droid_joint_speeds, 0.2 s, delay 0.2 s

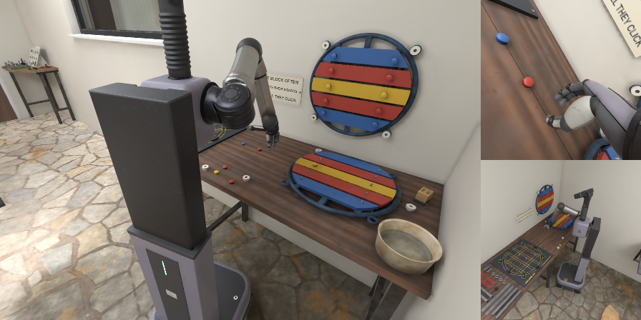R joints 120 -13 -9 109 -16 27 29, 510 -149 49, 0 -1 -100, 100 -1 0, 31, tips 13 18 104, 20 61 105, 5 61 105, -8 34 55. Torso joints 833. Base. Camera -509 -429 594, 79 35 -51, 40 -92 0

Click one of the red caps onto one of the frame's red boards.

[-0.06, 0.04, 0.13, -0.12, 0.40, -0.06, -0.44, 0.62, 0.000, 0.000, 0.000, 0.000, 0.000, 0.000, 0.000, 0.000, 0.000, 0.000, 0.000, 0.000, 0.000, 0.000, 0.000, 0.00]
